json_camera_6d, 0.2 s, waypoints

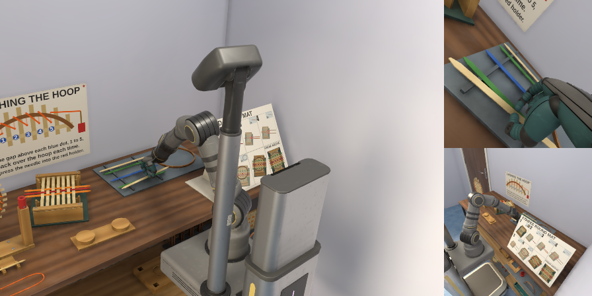R -286 111 1810, -8 88 46, -67 -39 63, 1, tips 15 29 91, 16 47 92, 6 37 55. Base. Camera 990, 8 -88 -46
{"arm": {"position": [-0.286, 0.111, 1.810], "rotation": [-0.737, 0.259, -0.624, -0.671, -0.393, 0.629], "gripper": 0.001, "thumb": [0.015, 0.029, 0.091], "index": [0.016, 0.047, 0.092], "middle": [0.006, 0.037, 0.055]}, "base": [0.000, 0.000, 0.000]}

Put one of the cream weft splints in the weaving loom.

{"arm": {"position": [-0.285, 0.103, 1.806], "rotation": [-0.736, 0.261, -0.625, -0.672, -0.394, 0.627], "gripper": 0.000, "thumb": [0.015, 0.034, 0.088], "index": [0.017, 0.042, 0.090], "middle": [0.006, 0.037, 0.053]}, "base": [0.000, 0.000, 0.000]}
